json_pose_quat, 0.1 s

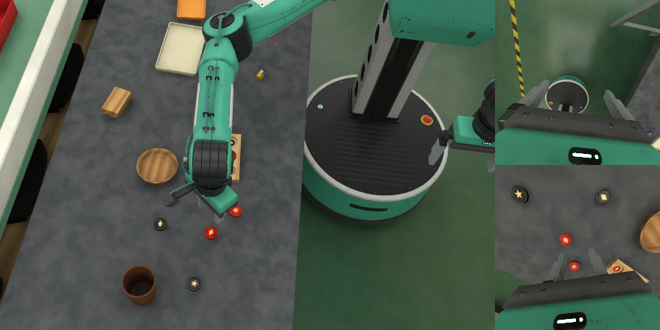R 705 -532 58, -1 2 -100, -65 -76 -1, 44. L 603 -33 213, 0 0 -100, 0 -100 0, 110. Camera 1225 -471 1129, -51 0 -86, -11 99 7
{"right": {"position": [0.705, -0.532, 0.058], "rotation": [0.006, -0.938, 0.347, 0.006], "gripper": 0.044}, "left": {"position": [0.603, -0.033, 0.213], "rotation": [0.001, -1.000, 0.000, 0.001], "gripper": 0.110}}

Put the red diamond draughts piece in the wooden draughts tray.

{"right": {"position": [0.731, -0.529, 0.043], "rotation": [0.004, -0.938, 0.348, 0.000]}}
